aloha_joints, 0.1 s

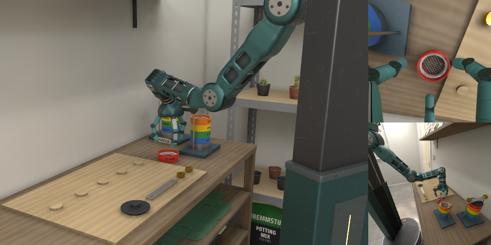R joints -21 32 70 -41 -102 -95, 543 99 82, 0 0 -100, -28 96 0, 91, tips 0 -54 152, 47 27 152, -46 27 152. Torso joints 787. Base. Camera -692 769 509, 83 -49 -25, -50 -86 2
[-0.360, 0.561, 1.224, -0.716, -1.789, -1.652, 0.61, 0.000, -0.054, 0.152, 0.047, 0.027, 0.152, -0.046, 0.027, 0.152, 0.787, 0.000, 0.000, 0.000]

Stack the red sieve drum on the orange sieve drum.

[-0.376, 0.572, 1.135, -0.701, -1.773, -1.534, 0.62, 0.000, -0.054, 0.152, 0.047, 0.027, 0.152, -0.046, 0.027, 0.152, 0.787, 0.000, 0.000, 0.000]
